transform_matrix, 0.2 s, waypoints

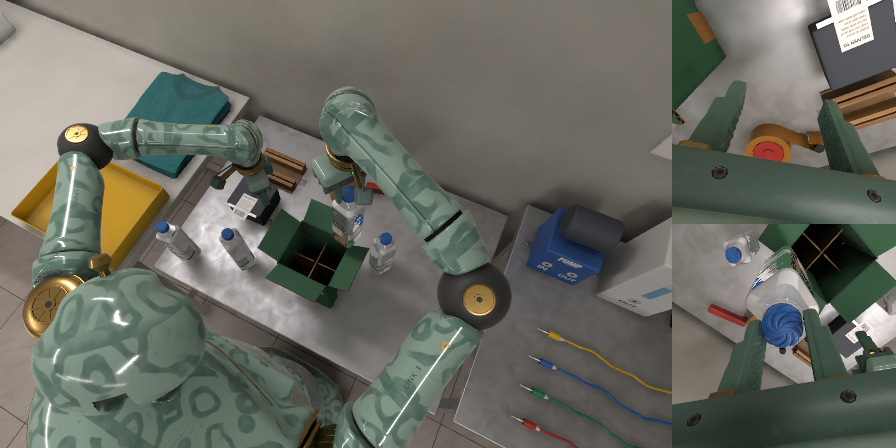R 467 -50 1223, 0 0 -100, -83 55 0, 32. L 480 206 987, -1 -1 -100, 58 81 -2, 60. Base. Camera 146 -213 1887, 35 21 -91, 47 -88 -2
right matrix: -0.554 -0.832 -0.002 0.467 -0.832 0.554 0.000 -0.050 0.001 0.002 -1.000 1.223; gripper: 0.032
left matrix: -0.813 0.582 -0.010 0.480 0.582 0.813 -0.013 0.206 0.000 -0.016 -1.000 0.987; gripper: 0.060
base: 0.000 0.000 0.000

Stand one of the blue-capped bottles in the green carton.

right matrix: -0.554 -0.833 -0.001 0.467 -0.833 0.554 0.001 -0.050 0.000 0.001 -1.000 1.224; gripper: 0.025
left matrix: -0.813 0.582 -0.009 0.479 0.582 0.813 -0.012 0.205 0.000 -0.015 -1.000 0.987
base: -0.023 -0.035 0.111
